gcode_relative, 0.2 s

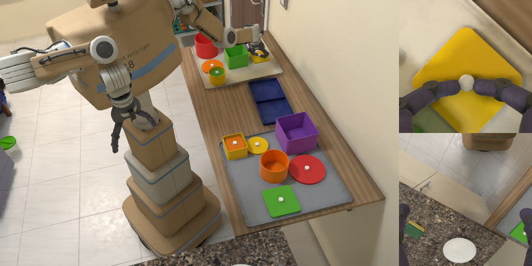R 352 -207 1317, 0 0 -100, 0 100 0, 126, tips 0 -74 146, 0 74 147. L 10 788 914, -11 39 -91, 96 28 0, 12, tips 0 16 129, 0 -13 130. Base. Camera 1059 -478 2095, -54 40 -74, 67 74 -9

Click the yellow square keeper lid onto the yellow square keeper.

T2 G91 G1 X-0.1 Y0.4 Z0.0 A0.0 B0.0 C0.0 S0.0
